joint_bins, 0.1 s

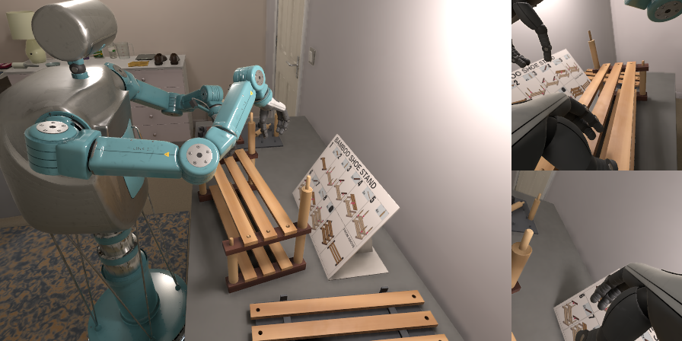R joints 81 5 -51 76 46 -88 25, 588 12 332, 0 -1 -100, 88 48 0, 42, tips 15 18 124, 21 76 125, 4 75 125. L joints 46 41 -40 118 77 -72 24, 407 81 229, -32 -36 -88, -75 66 0, 42, tips 14 -18 125, 21 -75 126, 4 -75 125. Torso joints 335. Base. Camera 397 -856 767, 13 82 -55, 99 -15 0

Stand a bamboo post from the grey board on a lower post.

128 128 128 128 128 128 128 112 128 128 128 128 128 128 128 128 128 128 127 128 128 128 128 128 111 128 128 128 128 128 128 128 128 128 128 132 143 128
